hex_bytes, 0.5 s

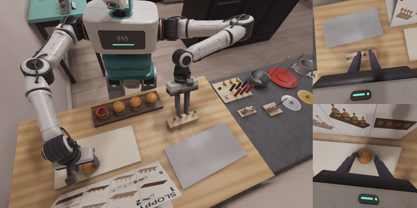R -264 713 129, 0 100 0, -97 0 -26, 74. L 155 614 352, 14 90 -41, -94 0 -33, 29. Base. Camera 736, 4 84 54, 100 -5 0

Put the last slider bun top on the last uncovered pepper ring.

7FF80080680A80B7FEA7B800800800800800800C5C800800800
